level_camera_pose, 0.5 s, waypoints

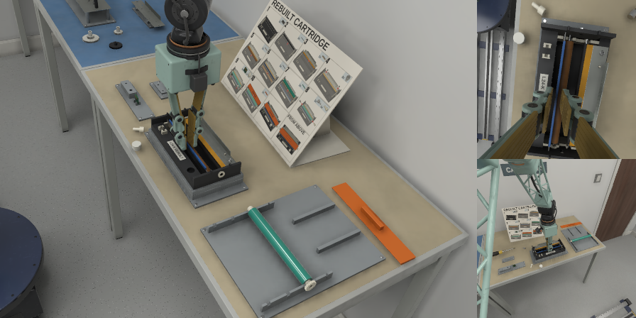R -62 742 905, 0 100 0, 86 0 51, 16. Base. Camera 818, 6 66 75, 100 -8 0
R485685476500600500586500551016 B500500500

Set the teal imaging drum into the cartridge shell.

R486681475500600500586500551013
